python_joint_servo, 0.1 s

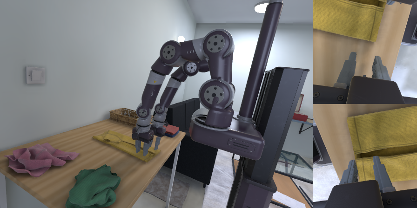R joints -31 23 73 66 26 15 -83, 348 17 53, 1 14 -99, 100 -1 1, 33. L joints -4 10 79 75 29 17 -114, 351 137 73, 0 -14 -99, -100 1 0, 34. Torso joints 782. Base. Camera 24 753 463, 41 -89 -19, -89 -44 14
right.servo_j([-0.549, 0.395, 1.275, 1.155, 0.448, 0.260, -1.440])
right.gripper.move(0.033)
left.servo_j([-0.078, 0.181, 1.382, 1.314, 0.498, 0.289, -1.983])
left.gripper.move(0.034)
torso.move(0.782)
base.move(0.000, 0.000, 0.000)

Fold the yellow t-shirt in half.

right.servo_j([-0.456, 0.288, 1.368, 1.188, 0.483, 0.259, -1.567])
left.servo_j([-0.216, 0.231, 1.387, 1.275, 0.560, 0.257, -1.909])
base.move(0.000, 0.000, 0.001)
